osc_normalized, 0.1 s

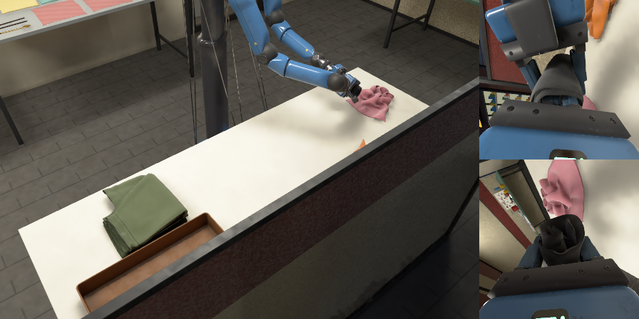R 605 -45 168, 27 79 -55, -43 -41 -80, 61. L 603 -57 175, 86 -45 -23, -28 -5 -96, 8. Base. Camera 699 -1733 1246, -26 67 -69, 93 36 0

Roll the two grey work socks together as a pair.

[0.000, 0.000, 0.000, 0.000, 0.000, 0.000, -0.28, 0.000, 0.000, 0.000, 0.000, 0.000, 0.000, 1.00, 0.000, 0.000, 0.000]
